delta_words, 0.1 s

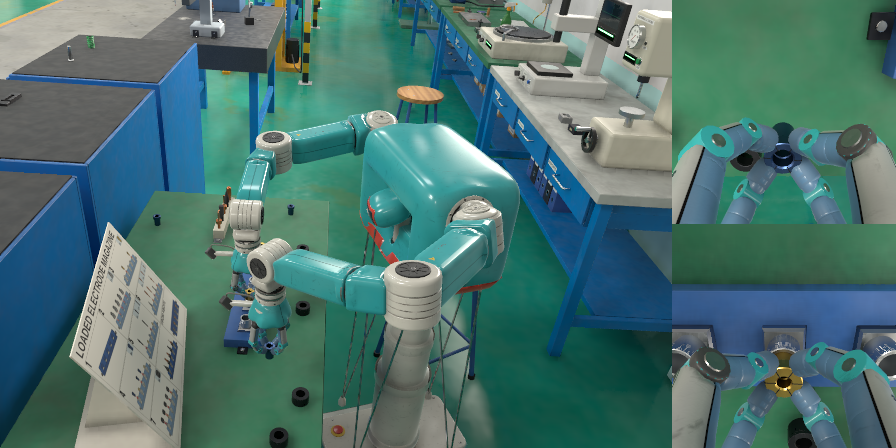R -155 863 1113, 2 100 -1, 71 0 70, 15, tips 0 -14 121, 14 0 121, 0 15 122, -15 0 121. L -84 827 890, -1 100 0, -70 -1 71, 15, tips 0 13 122, 14 0 122, 0 -15 121, -14 0 122. Base. Camera 936, 3 51 86, 100 -7 0

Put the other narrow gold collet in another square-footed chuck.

R down 5 near 1 close 15t500527479i463500466m500462467r537500468 L right 0 close 14t500474480i463500468m500537469r537500468 B500500500
